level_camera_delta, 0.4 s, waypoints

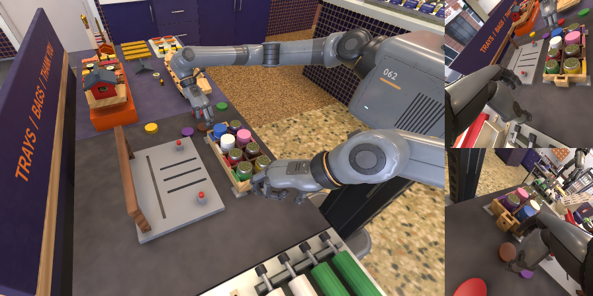R -74 557 689, 1 100 -1, 56 -2 -83, 73, tips 17 2 123, 28 92 125, 6 91 124, -13 40 67. L 131 429 264, 0 100 0, 93 0 -38, 68, tips 16 -4 124, 27 -88 125, 6 -89 124, -13 -40 66. Base. Camera 620, 0 73 69, 100 -1 0

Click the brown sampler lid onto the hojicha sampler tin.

R499519502500500501500t500501500i500500500m500500500r500500500 L500500500500500500501t500500500i500500500m500500500r500500499 B500500500
